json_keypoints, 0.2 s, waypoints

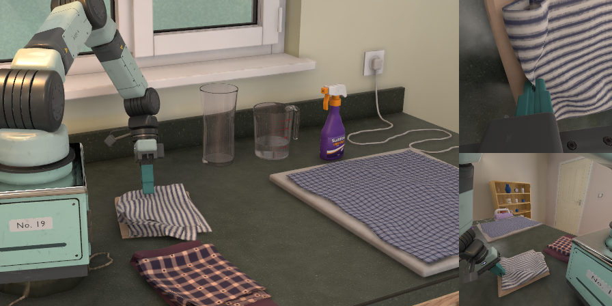R 260 338 31, 0 -44 -90, 0 -90 44, 3. Camera 72 -1424 767, 21 92 -34, 98 -22 2
{"arm": {"points": [260.6, 390.1, 139.0, 260.5, 347.8, 26.2, 260.5, 327.5, 36.0]}}

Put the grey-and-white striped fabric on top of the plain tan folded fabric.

{"arm": {"points": [260.5, 390.5, 138.2, 260.4, 347.5, 25.7, 260.5, 329.5, 34.4]}}
